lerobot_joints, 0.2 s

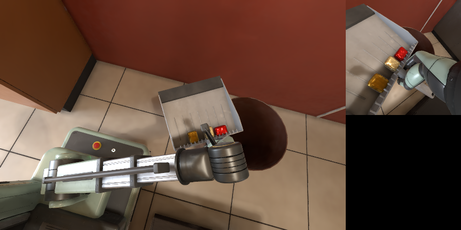R joints 70 123 101 101 13 -106 -8, 286 -483 632, -6 32 -94, 58 -76 -30, 0, tips 19 34 122, 25 47 123, 5 38 118, -10 44 55. Torso joints 13. Camera 168 -349 1196, 33 3 -94, 25 -97 5
{"j1.pos": 70.0, "j2.pos": 123.4, "j3.pos": 101.3, "j4.pos": 101.2, "j5.pos": 12.9, "j6.pos": -105.6, "j7.pos": -7.6, "grip.pos": 0, "thumb_x.pos": 19.3, "thumb_y.pos": 34.2, "thumb_z.pos": 122.5, "index_x.pos": 25.4, "index_y.pos": 46.6, "index_z.pos": 123.1, "middle_x.pos": 5.0, "middle_y.pos": 38.3, "middle_z.pos": 117.9, "ring_x.pos": -10.4, "ring_y.pos": 43.6, "ring_z.pos": 54.8, "t1.pos": 12.8}

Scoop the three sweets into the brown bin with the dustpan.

{"j1.pos": 73.9, "j2.pos": 122.2, "j3.pos": 117.3, "j4.pos": 117.3, "j5.pos": 5.8, "j6.pos": -103.7, "j7.pos": -3.9, "grip.pos": 0, "thumb_x.pos": 18.3, "thumb_y.pos": 58.7, "thumb_z.pos": 112.5, "index_x.pos": 19.8, "index_y.pos": 36.4, "index_z.pos": 117.8, "middle_x.pos": 5.0, "middle_y.pos": 38.0, "middle_z.pos": 118.2, "ring_x.pos": -10.4, "ring_y.pos": 43.0, "ring_z.pos": 55.2, "t1.pos": 12.9}
